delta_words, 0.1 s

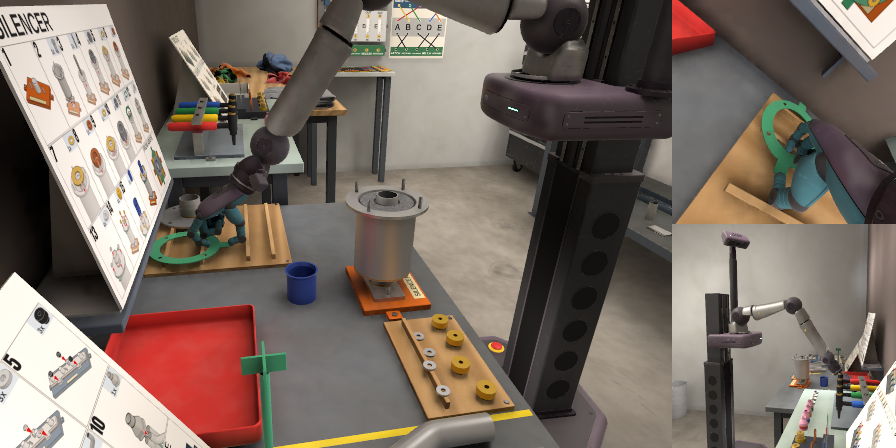R -231 462 861, 0 100 0, -98 0 -19, 20, tips 17 22 107, 17 70 108, 6 44 69, -10 40 61, -21 39 55. Base. Camera 469, 1 42 91, 100 -2 0

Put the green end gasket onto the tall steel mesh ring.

R right 0 close 15t500503499i501495499m500500498r500500499l501501499 B500500500
